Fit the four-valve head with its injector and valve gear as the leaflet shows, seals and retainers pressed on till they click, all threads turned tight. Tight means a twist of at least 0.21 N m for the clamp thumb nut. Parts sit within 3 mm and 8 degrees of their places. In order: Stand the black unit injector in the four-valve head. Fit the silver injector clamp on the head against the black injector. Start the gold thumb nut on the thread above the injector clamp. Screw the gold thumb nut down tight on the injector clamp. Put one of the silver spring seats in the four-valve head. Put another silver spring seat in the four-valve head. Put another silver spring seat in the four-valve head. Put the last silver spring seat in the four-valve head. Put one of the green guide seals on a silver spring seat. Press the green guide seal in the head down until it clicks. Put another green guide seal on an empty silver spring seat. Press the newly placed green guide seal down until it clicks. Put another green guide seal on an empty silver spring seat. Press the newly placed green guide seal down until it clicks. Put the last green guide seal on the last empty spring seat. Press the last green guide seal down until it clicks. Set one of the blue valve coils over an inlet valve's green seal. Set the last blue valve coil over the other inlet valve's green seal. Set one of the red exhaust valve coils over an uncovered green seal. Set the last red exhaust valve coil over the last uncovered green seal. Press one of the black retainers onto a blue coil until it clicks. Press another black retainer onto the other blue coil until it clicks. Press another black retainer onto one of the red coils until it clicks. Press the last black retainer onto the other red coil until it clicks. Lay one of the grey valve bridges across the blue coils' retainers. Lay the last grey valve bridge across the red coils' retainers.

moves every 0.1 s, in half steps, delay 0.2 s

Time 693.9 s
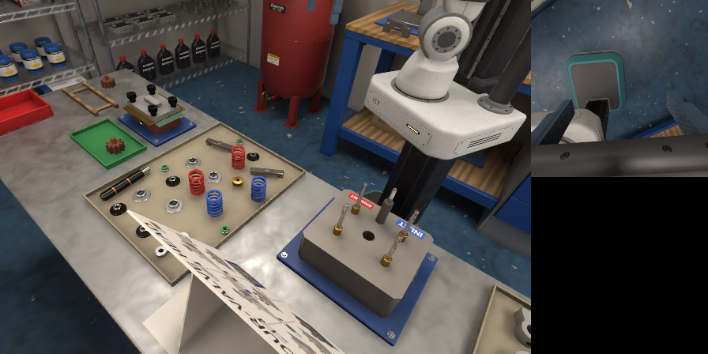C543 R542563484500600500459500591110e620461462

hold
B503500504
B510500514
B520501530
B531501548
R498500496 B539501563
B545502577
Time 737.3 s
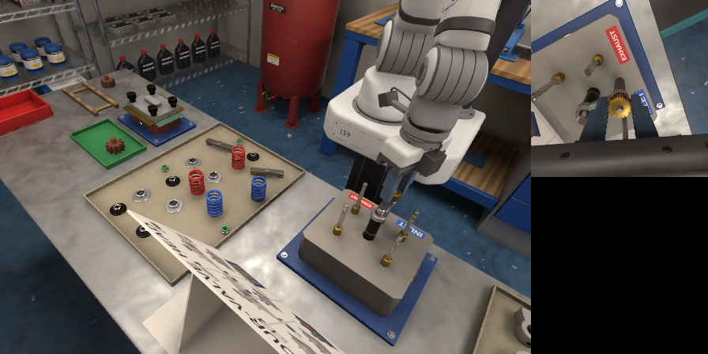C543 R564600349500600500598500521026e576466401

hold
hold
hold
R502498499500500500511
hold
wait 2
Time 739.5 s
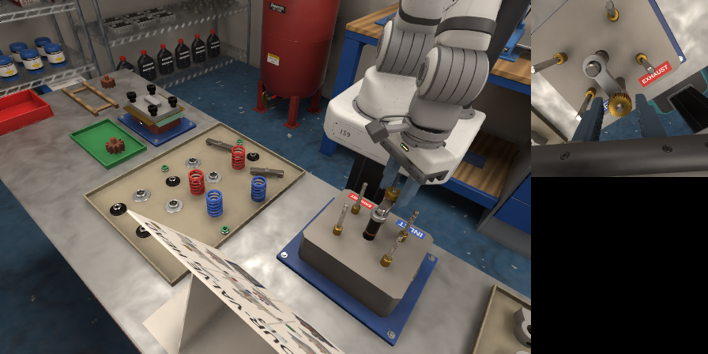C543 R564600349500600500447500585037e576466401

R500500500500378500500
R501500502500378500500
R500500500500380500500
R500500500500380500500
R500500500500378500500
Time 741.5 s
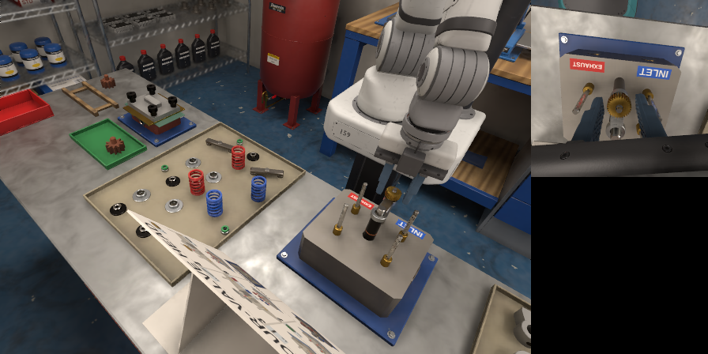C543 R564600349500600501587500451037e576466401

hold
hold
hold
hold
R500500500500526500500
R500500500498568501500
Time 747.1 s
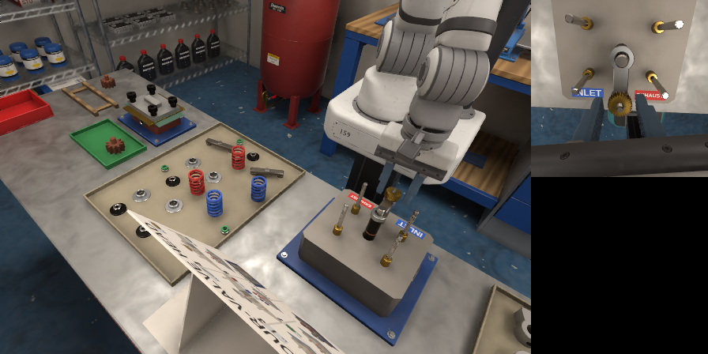C543 R564600349500600501406500534037e576466401

R500498500500380500500
R500500500500380500500
R500500500500378500500
R500500500500378500500
R500500500500378500500
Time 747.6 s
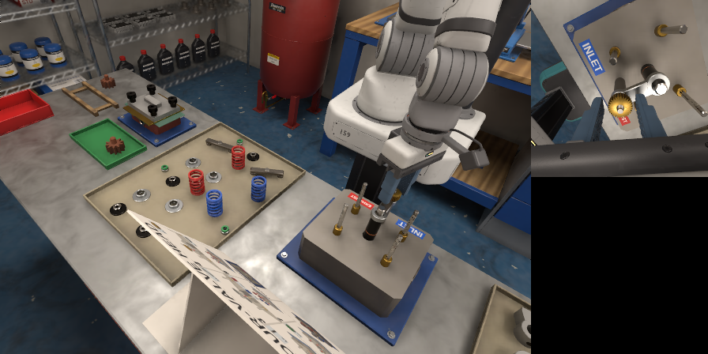C543 R564600349500600500427500431037e576466401

R500500500500378500500
R500500500500378500500
R500500500500380500500
R500500500500380500500
R500500500500378500500
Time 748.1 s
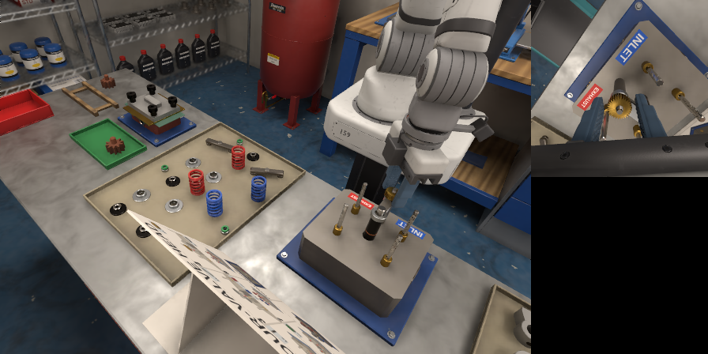C543 R564600349500600501529500404037e576466401

R500500500500386500500
R500498500500428500500
R500498500500472500500
hold
hold
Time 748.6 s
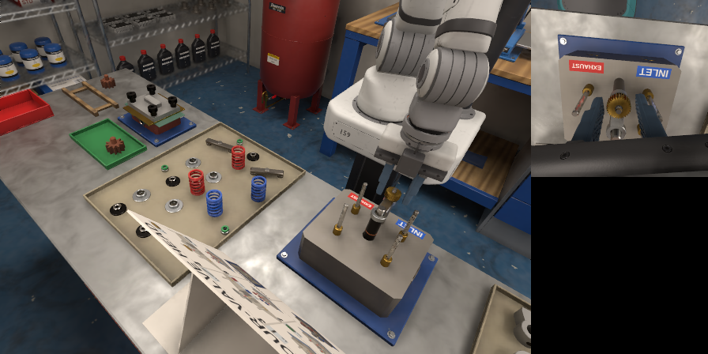C543 R564600349500600501587500451037e576466401

R500500500500502500463
hold
hold
hold
hold
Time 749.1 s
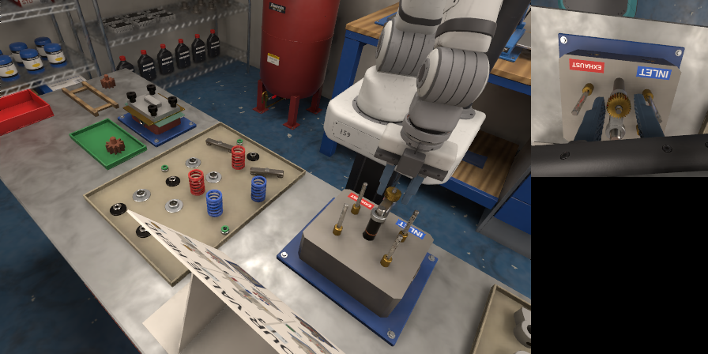C543 R564600349500600501587500451027e576466401

hold
R500500500498506501500
R500500500498544501500
R500500500500588500500
R500500500500610500500
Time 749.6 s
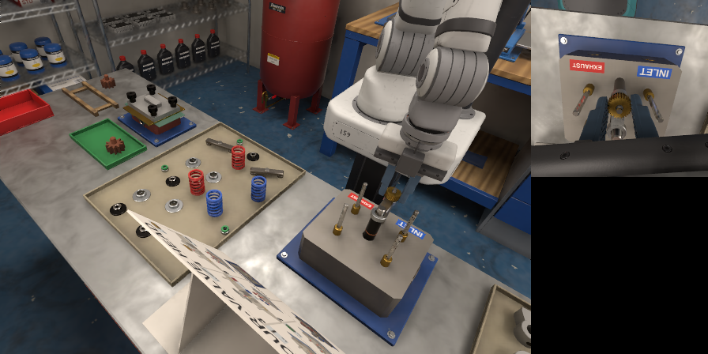C543 R564600349500600501580500441026e576466401

R500500500500612500500
R500500500500612500500
R500500500498612501500
R500500500498612501500
R500500500500614500500
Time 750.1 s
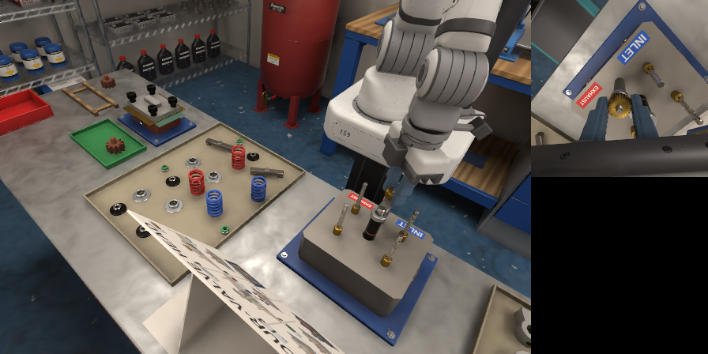C543 R564600349500600501482501402026e576466401

R500500500500614500500
R500500500498612501500
R501500502498612501500
R501500502500614500500
R501500502500614500500
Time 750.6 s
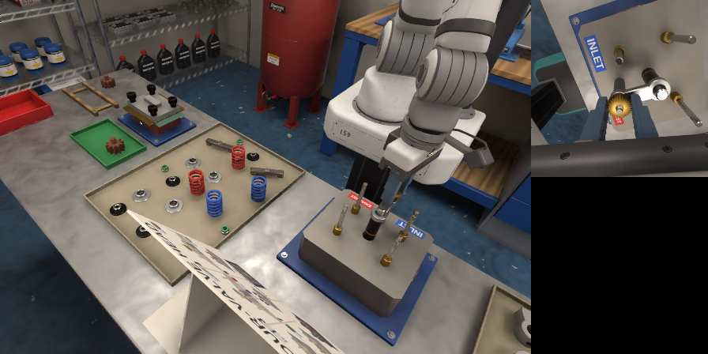C543 R564600349500600501411500455026e576466401

R501500502500612500500
R501500502500612500500
R501500502500614500500
R501498502500614500500
R503498501500612500500
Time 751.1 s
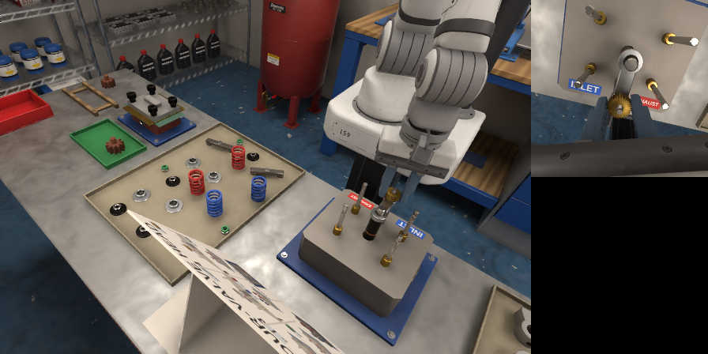C543 R564600349500600500416500554026e576466401

R503498501500612500500
R503498501500612500500
R503498501500614500500
R503498501500614500500
R503498501500612500500
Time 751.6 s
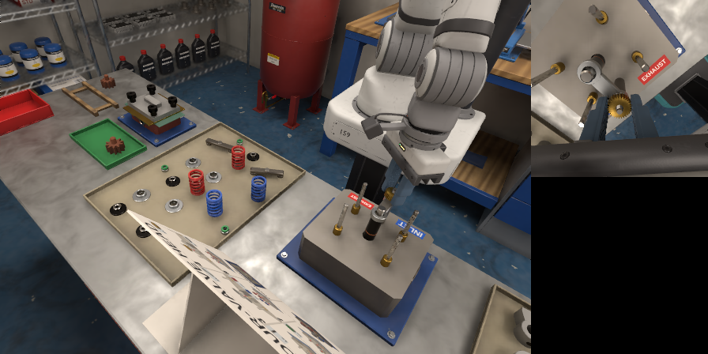C543 R564600349500600500502500600026e576466401

R503498501500612500500
R502498499500614500500
R502498499500614500500
R502498499500612500500
R502498499500604500500
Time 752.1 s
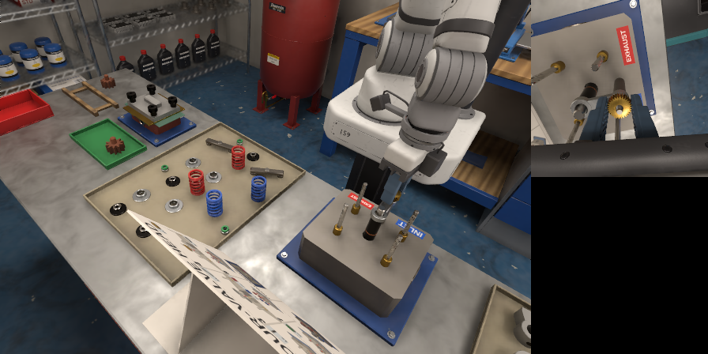C543 R564601349500600500587500549026e576466401

R502498499500568500500
hold
hold
hold
R502498499500500500511
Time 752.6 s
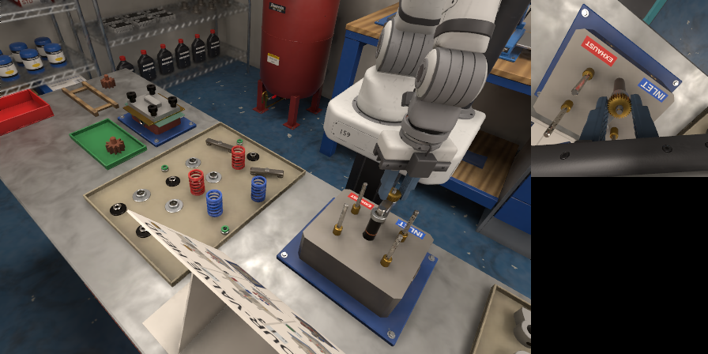C543 R564601349500600500600500501026e576466401

hold
hold
hold
R500500500500474500500
R500500500500430500500
R500500500500398500500
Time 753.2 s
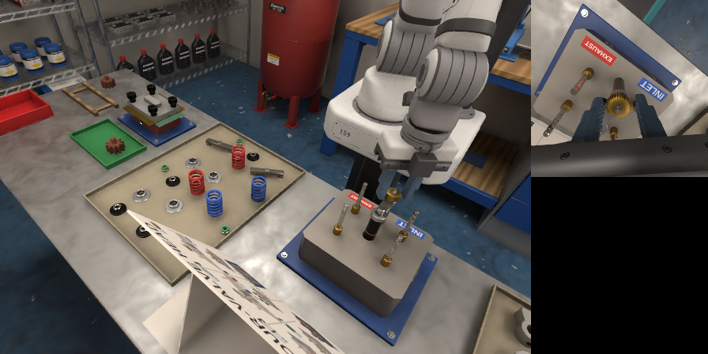C543 R564600349500600500600500503037e576466401

R500500500500386500500
R500500500500384500500
R500500500500384500500
R498500501500386500500
R498500501500386500500
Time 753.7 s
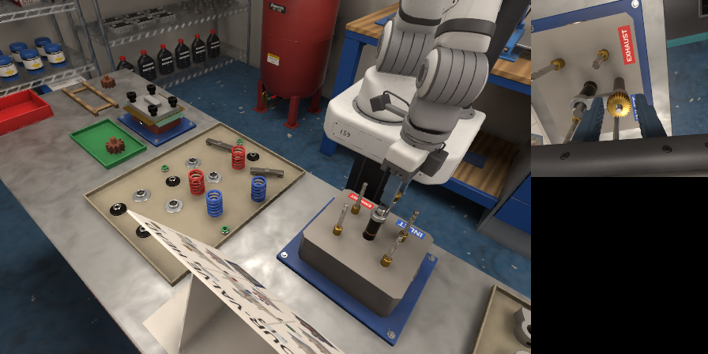C543 R564600349500600500557500582037e576466401

R500500500500386500500
R500500500500386500500
R500500500501384502500
R500500500501384502500
R501500502500386500500
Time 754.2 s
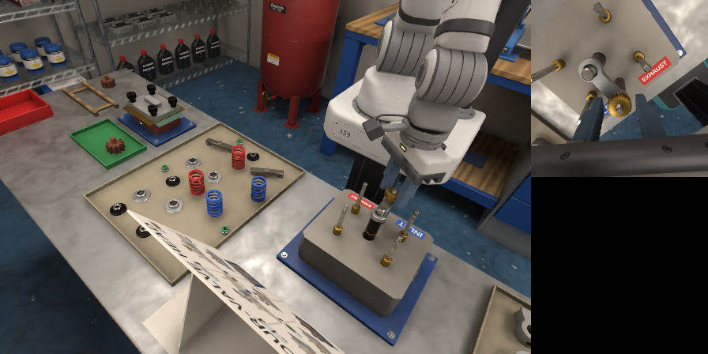C543 R564601349500600500457500590037e576466401

R500500500502386499500
R500498500502386499500
R500500500500384500500
R500500500500384500500
R500500500500386500500
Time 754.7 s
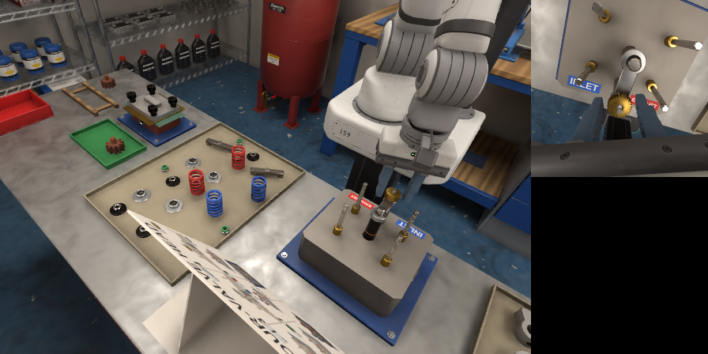C543 R564601349500600501400500508037e576466400

R500500500500386500500
R500500500500386500500
R500498500500410500500
R500500500500454500500
R500500500
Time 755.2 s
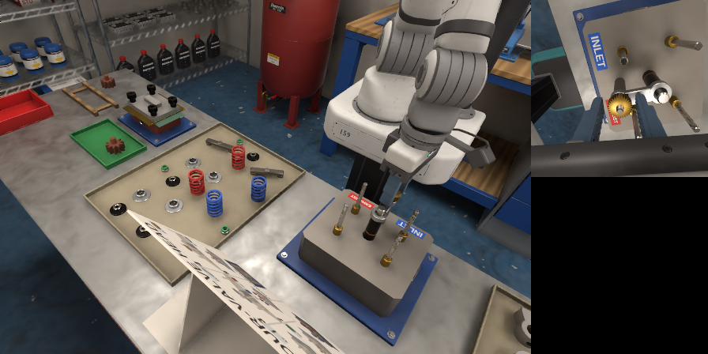C543 R564601349500600501442501419037e576466400

hold
hold
R500500500500500500463
hold
hold
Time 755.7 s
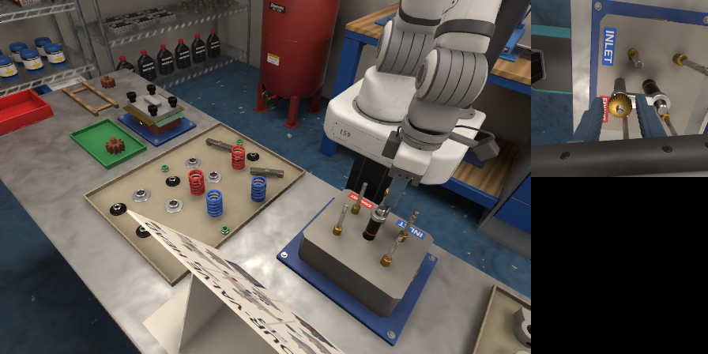C543 R564601349500600501451501413034e576466400

hold
hold
hold
R500500500500524500500
R500500500500564500500
R501498502500594500500
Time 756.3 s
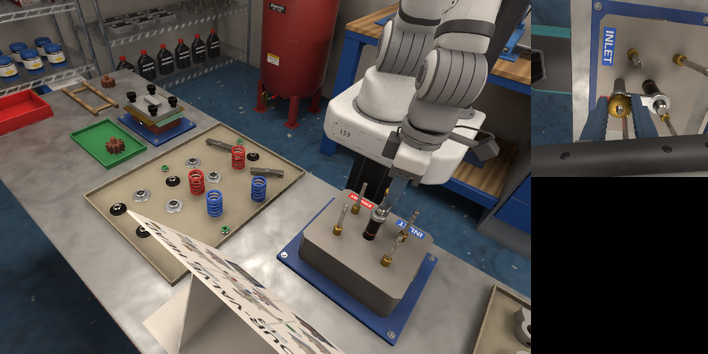C543 R564601349500600500446501416026e576466400

R501498502500604500500
R501498502500606500500
R501498502500606500500
R501498502500606500500
R501498502500606500500
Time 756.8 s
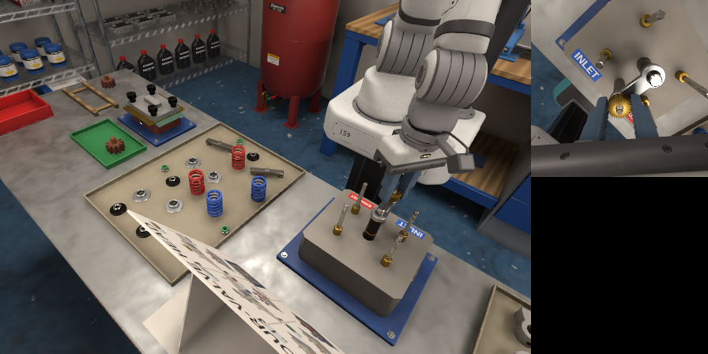C543 R564601349500600500400500501026e576466400

R501498502500606500500
R501498502500606500500
R501498502500594500500
R503498501500572500500
R503498501500558500500
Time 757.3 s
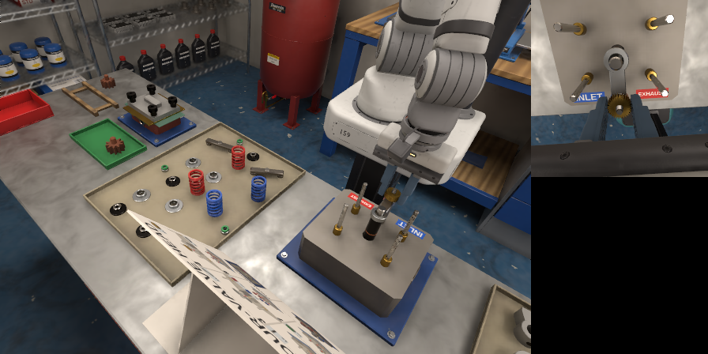C543 R564601349500600500434500575026e575466400

R503498501500552500500
R503498501500550500500
R503498501500552500500
R503498501500552500500
R503498501500552500500
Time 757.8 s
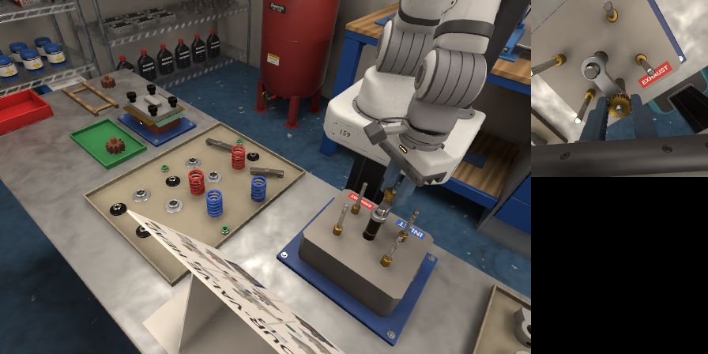C543 R564601349500600500478500597026e575466400

R503498501500550500500
R503498501500550500500
R503498501500552500500
R503498501500552500500
R503498501500546500500
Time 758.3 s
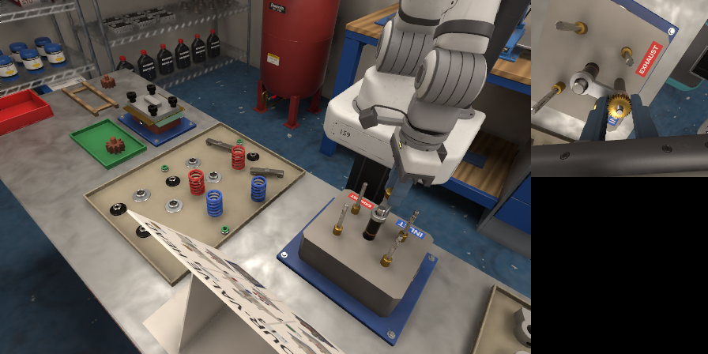C543 R564601349500600500524500597026e576466400

R500500500500492500500
hold
hold
hold
hold
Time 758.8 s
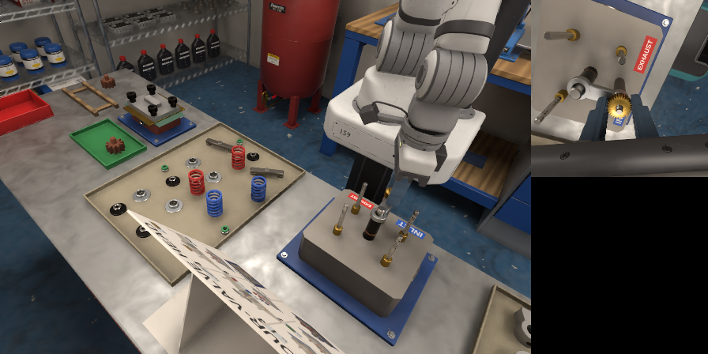C543 R564601349500600500529500596026e576466400

R500500500500500500511
hold
hold
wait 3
R500486500
R498472501
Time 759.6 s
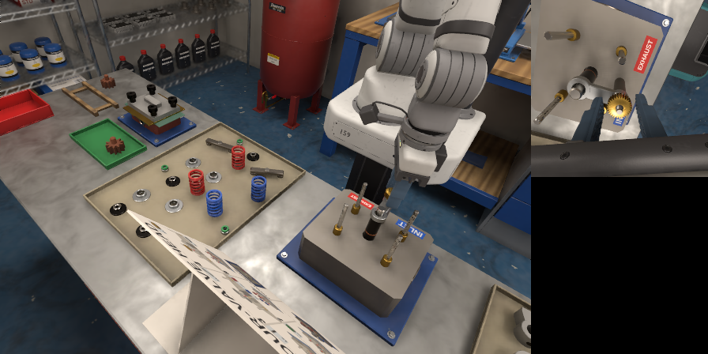C543 R564601349500600500529500596037e576466400

R491458504
R478452505
R448470512
R419496519500502500500
R392520524502504499500
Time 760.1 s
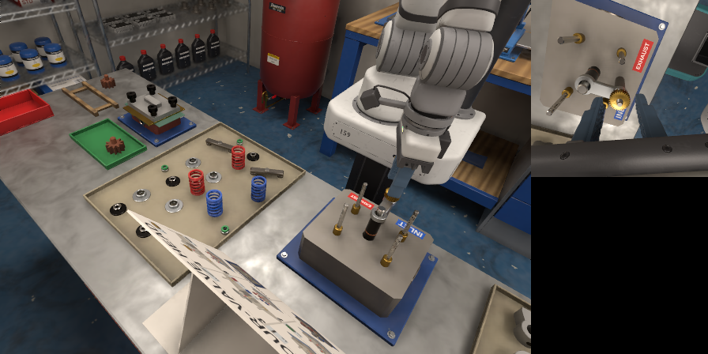C543 R560592349500600500529500596037e576464409

R378530526501504502500
R373532528501504502500
R372532531501504502500
R371532529501504502500
R371534529501504502500
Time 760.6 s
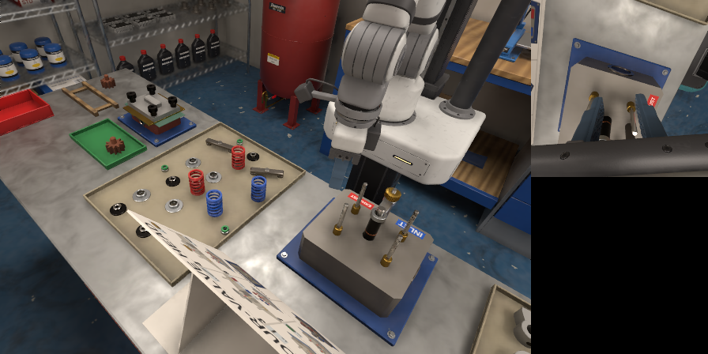C543 R531598356501600500532500595037e562467403

R371534529501504502500
R371534529501504502500
R371534529501504502500
R371534529501504502500
R371534529501504502500
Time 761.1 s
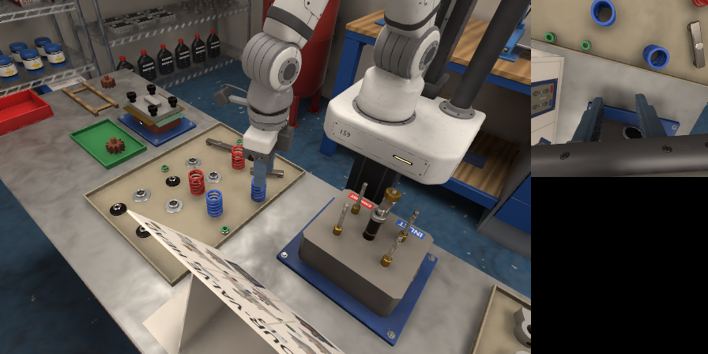C543 R497606363501600500536499593037e540476399

R371534529501504502500
R371534529501504502500
R373534528501504502500
R373532528501504502500
R376532527499504503500
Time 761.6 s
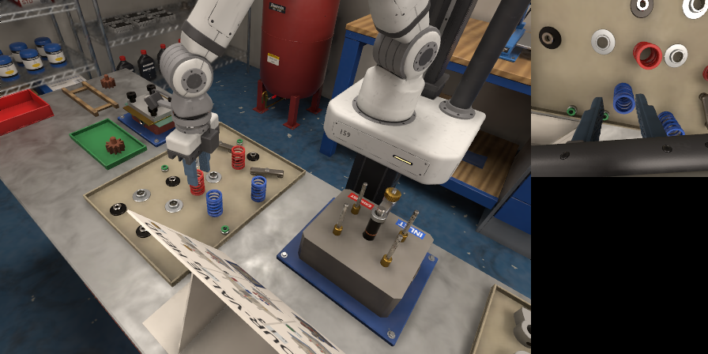C543 R464615371501600501539499592037e518491400

R392528524499504503500
R412524519500504500500
R438516512
R462512508
R482504504
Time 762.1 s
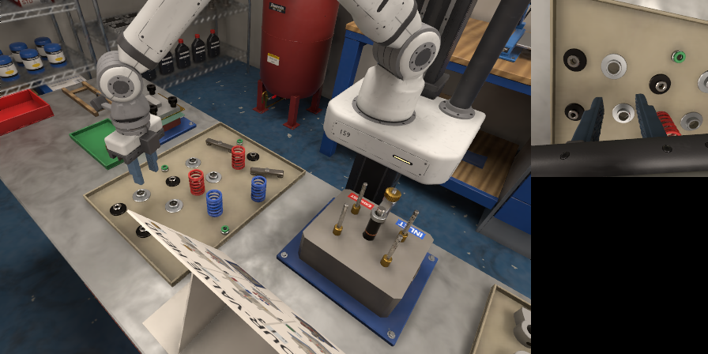C543 R436622376501600500542499591037e503507402

hold
hold
hold
R502508499
R502520499
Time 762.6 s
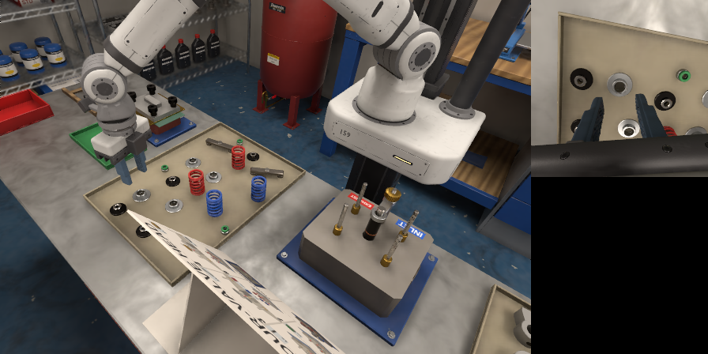C543 R432623377501600500542499591037e502509402

R503538501498502501500
R503548501
R501550502498500501500
R500544500
R500534500
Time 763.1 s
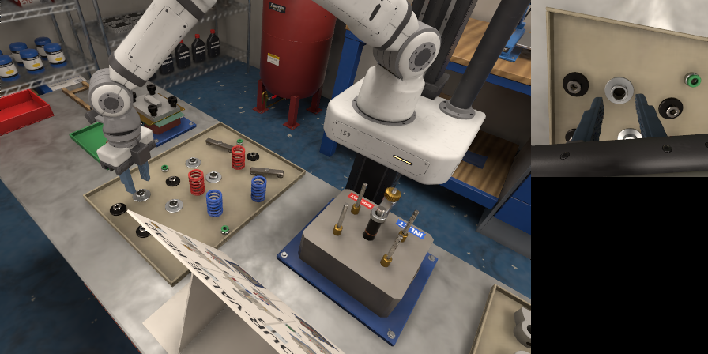C543 R433632377500600499543500590037e499514401

R502522499
R500510500
hold
hold
hold
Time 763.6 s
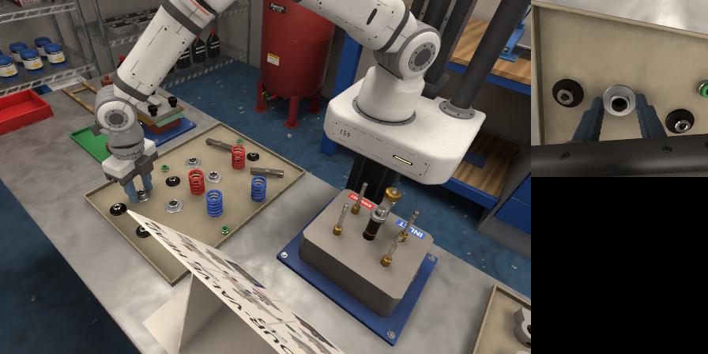C543 R433638377500600499543501590037e498517401

R500500500500500500463
hold
hold
hold
hold
hold
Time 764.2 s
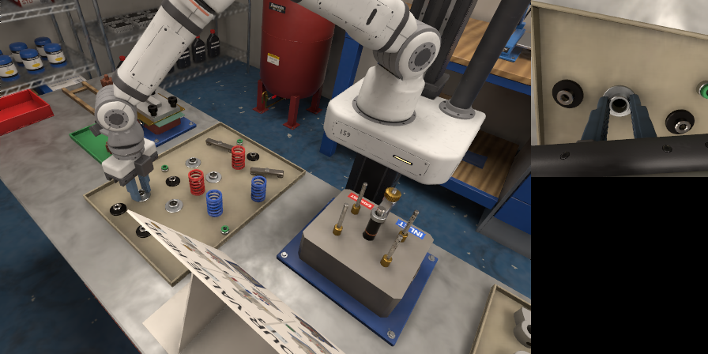C543 R433638377500600499543501590023e498517401

R500492500
R500482500
R504464498
R509444496
R526434480500502500500
R552440459500504500500
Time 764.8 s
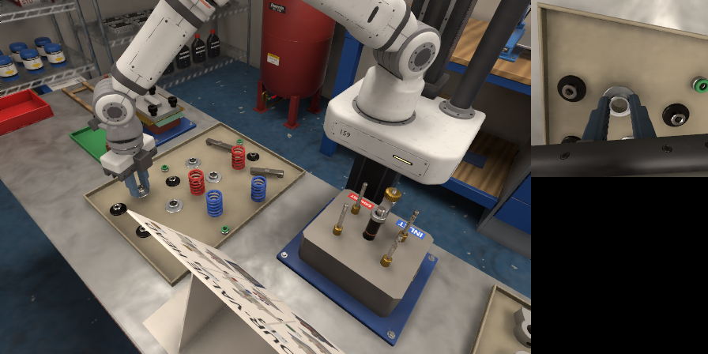C543 R434629376500600499543501590023e500512401

R576454440502506499500
R591462429502506499500
R599466423499506498500
R603466421499508498500
R602466424499508498500
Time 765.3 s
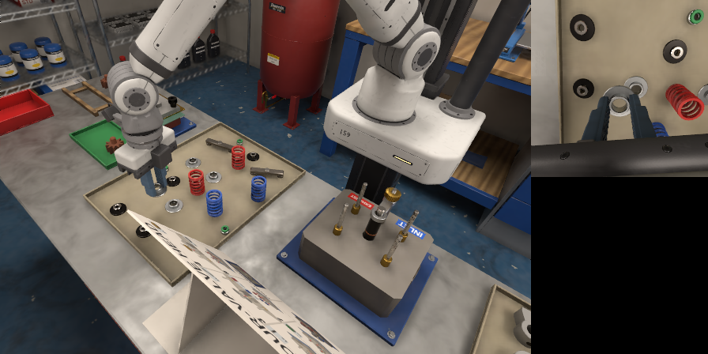C543 R453619361500600500547500588023e514498394

R603468426500508500500
R607468430500508500500
R612468437500506500500
R615468444499506498500
R616468450499506498500
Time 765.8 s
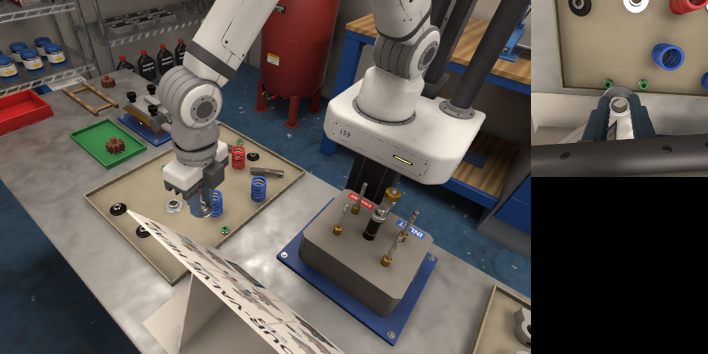C543 R481610343499600500553500585023e532487387

R619468458499506498500
R624470464499506498500
R627470470500508500500
R626470472500508500500
R625470475499506498500
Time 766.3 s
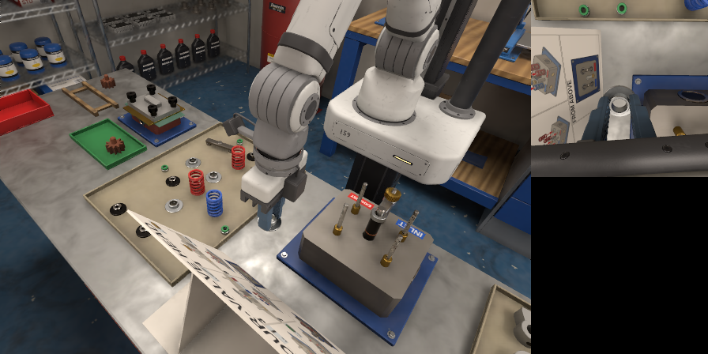C543 R514602332499600500559500581023e551477386

R625472477501506497500
R624472478501506497500
R621472477499506498500
R607478481499506498500
R585486484
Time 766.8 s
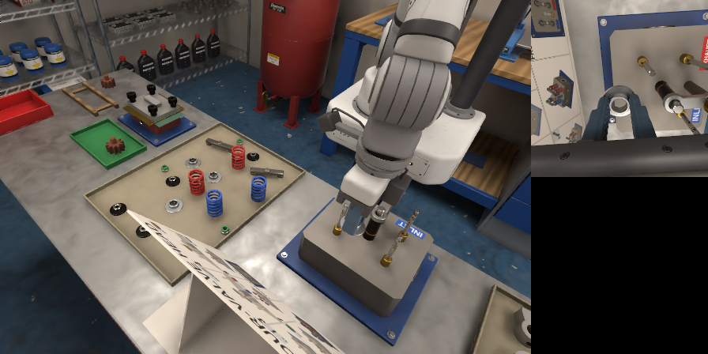C543 R546595326500600500563500577023e568471389

R556500488500502500500
R527512492
R510514498
hold
hold
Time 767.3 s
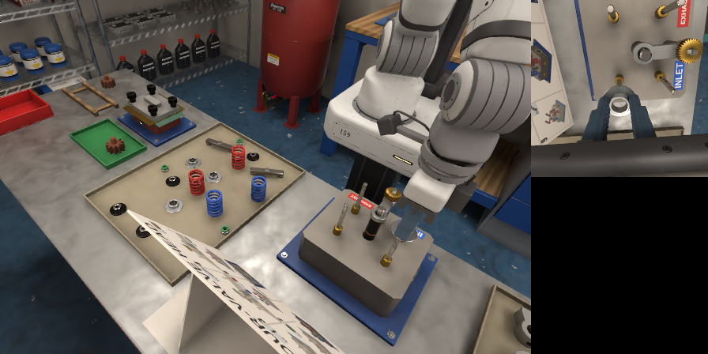C543 R560595324500600500565500576023e574471388

hold
R497502499499500498500
R497504499
R500514500
R501524502
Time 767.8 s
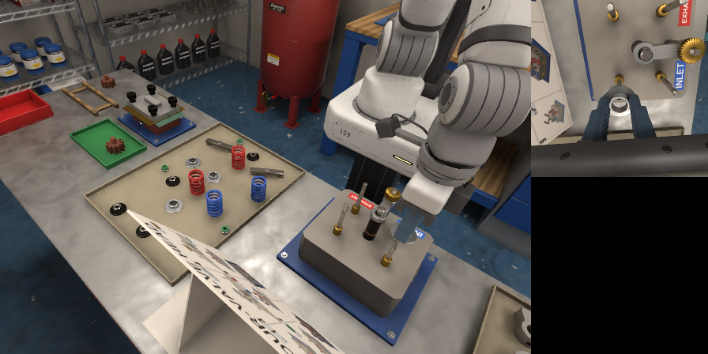C543 R559596324500600500565500576023e573471388

R501542502
R500556500
R502560499
R502552499
R500538500
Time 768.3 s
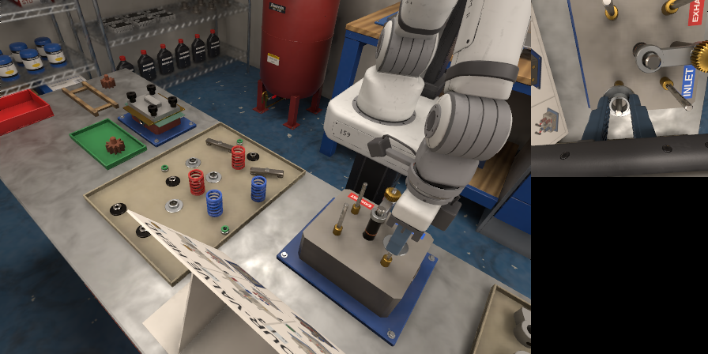C543 R560607324500600500565499576023e571476380

R500528500
R501522502
R501522502
R500522500
R500518500
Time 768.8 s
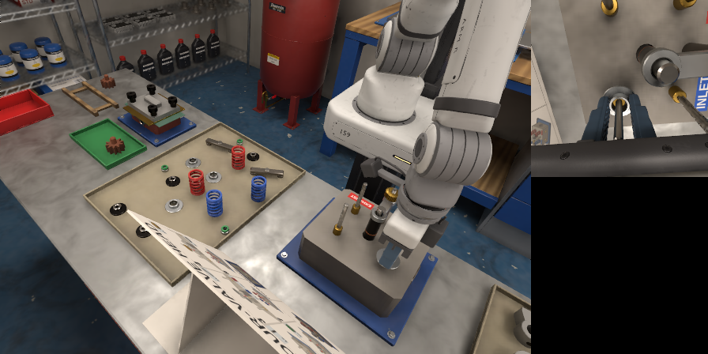C543 R560615324500600500565500576023e570479374

R501510502
hold
hold
hold
R500500500
R500500500500500500510
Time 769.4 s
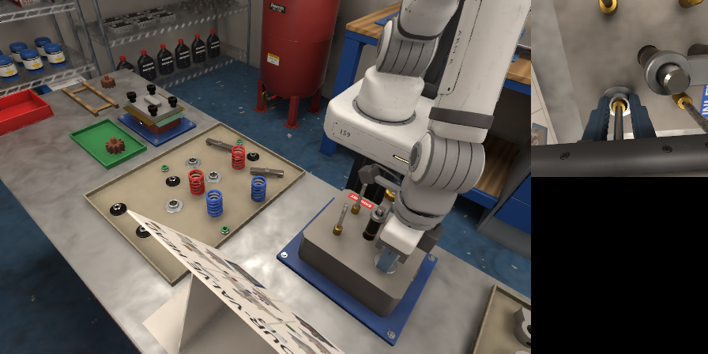C543 R560618324500600500565500576023e570481373

hold
hold
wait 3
R501488502
R501472502
R500448500
